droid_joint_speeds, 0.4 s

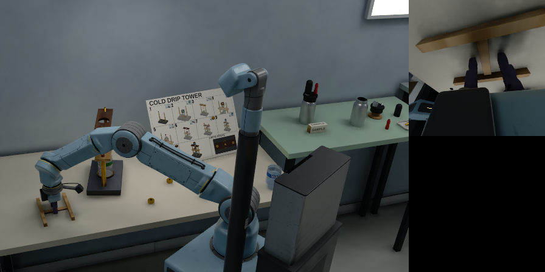R joints -23 63 7 63 -25 65 -53, 660 287 16, 1 -1 -100, 91 -41 1, 34. Torso joints 417. Base. Camera -628 1089 1159, 54 -69 -49, -76 -64 6

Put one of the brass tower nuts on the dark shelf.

[0.00, -0.08, 0.00, 0.04, -0.01, 0.06, -0.02, 0.53, 0.000, 0.000, 0.000, 0.000]
